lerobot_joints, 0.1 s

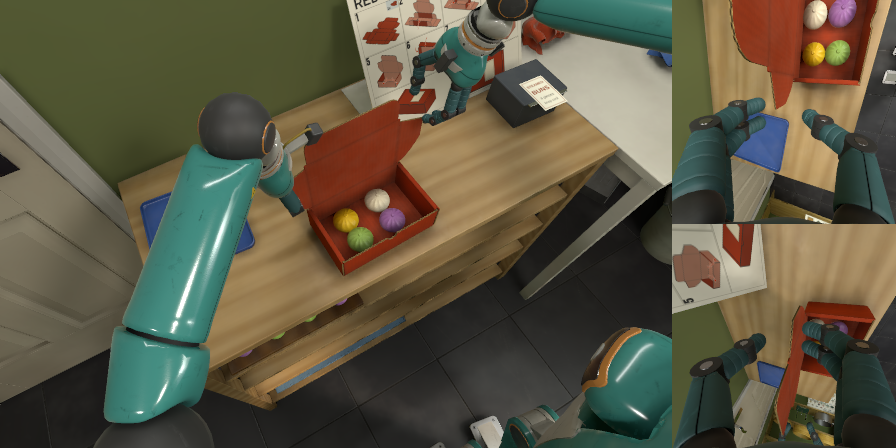R joints 102 36 -73 61 92 -72 -141, 650 -33 1010, 28 24 -93, -95 -11 -31, 39, tips 0 -29 145, 12 28 147, -12 28 147. L joints 78 65 -48 90 -97 83 -136, 590 257 1018, 32 -17 -93, -95 -10 -31, 40, tips 0 29 146, 12 -28 147, -12 -28 147. Torso joints 469. Base. Camera 223 304 1531, 46 -16 -88, -41 -91 -5
{"right_j1.pos": 101.9, "right_j2.pos": 35.6, "right_j3.pos": -73.4, "right_j4.pos": 60.9, "right_j5.pos": 91.5, "right_j6.pos": -71.5, "right_j7.pos": -141.0, "right_grip.pos": 31, "right_thumb_x.pos": 0.0, "right_thumb_y.pos": -28.8, "right_thumb_z.pos": 145.5, "right_index_x.pos": 11.5, "right_index_y.pos": 27.8, "right_index_z.pos": 146.7, "right_middle_x.pos": -11.5, "right_middle_y.pos": 27.6, "right_middle_z.pos": 146.8, "left_j1.pos": 78.2, "left_j2.pos": 65.1, "left_j3.pos": -47.6, "left_j4.pos": 89.6, "left_j5.pos": -97.4, "left_j6.pos": 82.6, "left_j7.pos": -135.8, "left_grip.pos": 32, "left_thumb_x.pos": 0.0, "left_thumb_y.pos": 28.9, "left_thumb_z.pos": 145.7, "left_index_x.pos": 11.5, "left_index_y.pos": -28.1, "left_index_z.pos": 146.9, "left_middle_x.pos": -11.5, "left_middle_y.pos": -28.1, "left_middle_z.pos": 146.7, "t1.pos": 469.2, "forward.pos": 0.0, "left.pos": 0.0, "turn_left.pos": 0.0}

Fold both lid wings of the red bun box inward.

{"right_j1.pos": 102.0, "right_j2.pos": 35.6, "right_j3.pos": -73.4, "right_j4.pos": 61.1, "right_j5.pos": 91.5, "right_j6.pos": -71.5, "right_j7.pos": -140.8, "right_grip.pos": 31, "right_thumb_x.pos": 0.0, "right_thumb_y.pos": -29.3, "right_thumb_z.pos": 146.2, "right_index_x.pos": 11.5, "right_index_y.pos": 27.8, "right_index_z.pos": 147.0, "right_middle_x.pos": -11.5, "right_middle_y.pos": 27.9, "right_middle_z.pos": 146.8, "left_j1.pos": 80.1, "left_j2.pos": 61.5, "left_j3.pos": -48.8, "left_j4.pos": 82.0, "left_j5.pos": -98.8, "left_j6.pos": 82.0, "left_j7.pos": -139.9, "left_grip.pos": 32, "left_thumb_x.pos": 0.0, "left_thumb_y.pos": 28.7, "left_thumb_z.pos": 145.7, "left_index_x.pos": 11.5, "left_index_y.pos": -27.9, "left_index_z.pos": 146.9, "left_middle_x.pos": -11.5, "left_middle_y.pos": -27.9, "left_middle_z.pos": 146.7, "t1.pos": 469.3, "forward.pos": 0.0, "left.pos": -0.1, "turn_left.pos": 0.0}
